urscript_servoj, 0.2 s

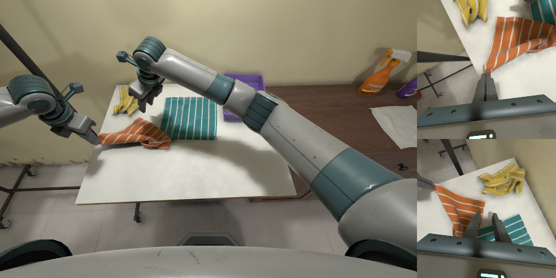R joints 64 -8 -65 77 51 -86 11, 628 243 928, 19 34 -92, 88 -48 1, 34. L joints 52 73 -62 126 68 -85 36, 486 409 898, 17 3 -99, -26 -96 -8, 2. Torso joints 733. Base. Head 0 56. Camera 126 3 1446, 56 0 -83, 0 -100 0
servoj([1.1186, -0.1398, -1.1367, 1.3381, 0.8978, -1.5005, 0.1910]) # right
rq_move(187) # right
servoj([0.9131, 1.2692, -1.0833, 2.2070, 1.1785, -1.4818, 0.6276]) # left
rq_move(252) # left
set_torso([0.733])
set_base([0.000, 0.000, 0.0000])
set_head([0.0004, 0.9774])

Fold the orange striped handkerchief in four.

servoj([1.1219, -0.2190, -1.1563, 1.2013, 0.8804, -1.4716, 0.1763]) # right
rq_move(255) # left
set_base([0.000, 0.000, -0.0001])
set_head([0.0029, 0.9746])
